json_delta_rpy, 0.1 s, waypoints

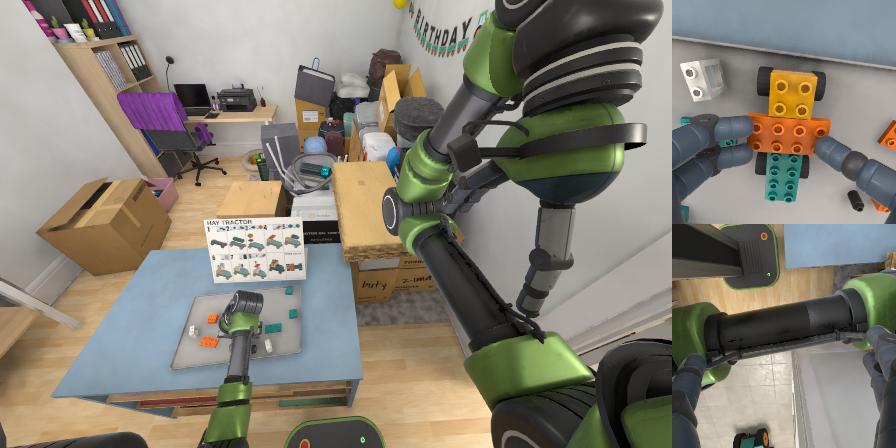R 275 -200 1501, 0 0 -100, 100 0 0, 126, tips 0 -75 146, 12 74 147, -12 74 147. L 437 296 843, -1 -2 -100, -8 100 -2, 44, tips 0 31 129, 12 -30 130, -12 -30 130. Base. Camera 114 -7 1703, 71 -6 -70, -8 -100 0

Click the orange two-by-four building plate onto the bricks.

{"right": {"position": {"x": 0.2, "y": 0.5, "z": 0.5}}, "left": {"position": {"x": -0.4, "y": 0.0, "z": -11.8}, "rotation": {"roll": -0.2, "pitch": 0.2, "yaw": 0.0}, "grip": 0.23, "thumb": {"thumb_x": 0.0, "thumb_y": -11.0, "thumb_z": -3.9}, "index": {"index_x": 0.0, "index_y": 8.2, "index_z": -2.7}, "middle": {"middle_x": 0.0, "middle_y": 8.2, "middle_z": -2.5}}, "base": {"forward": 0.2, "left": -0.6, "turn_left": 0.0}}
